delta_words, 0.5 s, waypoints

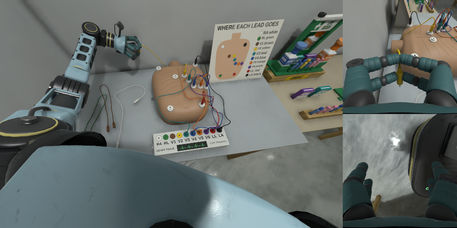R 240 930 -259, -1 100 -5, -96 0 28, 112, tips 19 -66 131, 19 66 131, -19 66 131, -19 -66 131. L -150 388 580, 90 42 13, 14 -1 -99, 0, tips 19 5 108, 19 -6 108, -19 -11 107, -19 10 107. Base. Head 20 62. Camera 1358, 0 88 47, 100 0 0

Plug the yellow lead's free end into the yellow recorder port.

R right 0t500500500i500500500m500500500r500500500 L right 28 up 1 away 25 tipaway 1 ccw 19 tipright 1t500491492i500514487m500513489r500486489 B500500500 E499500
